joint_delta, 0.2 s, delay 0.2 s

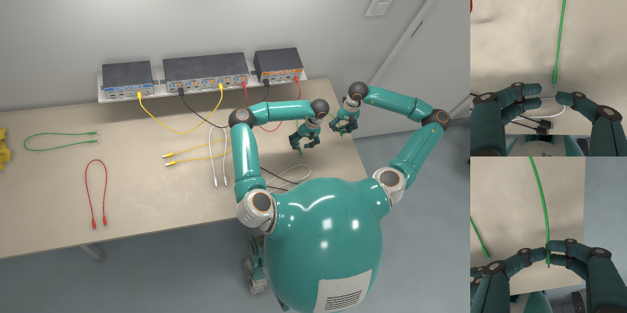R joints 106 83 -69 118 -74 94 -22, 424 -252 83, -16 -3 -99, -13 -99 5, 2, tips 0 -11 131, 12 7 131, -12 9 132. L joints 118 27 -74 95 -80 95 -4, 387 -70 54, -16 8 -98, -15 -99 -5, 19, tips 0 18 130, 12 -18 131, -12 -17 131. Torso joints 355. Base. Camera -224 472 1347, 42 -18 -89, -20 -97 10

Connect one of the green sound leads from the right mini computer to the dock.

R498514504484501510470498t500525477i500479484m500476482 L501491498472494500480499t500500500i500500500m500500500 B500500500
